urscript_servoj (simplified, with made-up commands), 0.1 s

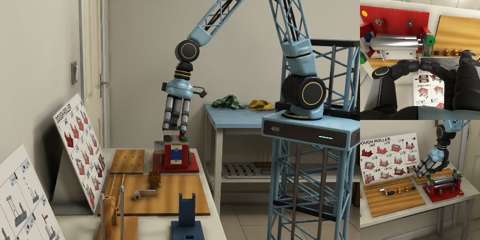R joints 36 13 0 125 11 29 -86, 523 -301 1026, 23 -5 -97, 73 67 14, 0, tips 0 -12 157, 30 107 171, 0 8 159, -30 98 175. Torso joints 498. Base. Camera 1805 712 1404, -78 -59 -21, -61 79 2
servoj([0.6289, 0.2325, 0.0063, 2.1893, 0.1912, 0.5139, -1.5071])
rq_move(255)
set_thumb([0.000, -0.012, 0.157])
set_index([0.030, 0.107, 0.171])
set_middle([0.000, 0.008, 0.159])
set_ring([-0.030, 0.098, 0.175])
set_torso([0.498])
set_base([0.000, 0.000, 0.0000])

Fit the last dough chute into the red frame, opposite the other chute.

servoj([0.7071, 0.1664, 0.0002, 2.2704, 0.2243, 0.5178, -1.6172])
rq_move(254)
set_thumb([0.000, -0.001, 0.150])
set_index([0.030, 0.108, 0.170])
set_middle([0.000, -0.011, 0.147])
set_base([0.000, 0.000, 0.0003])
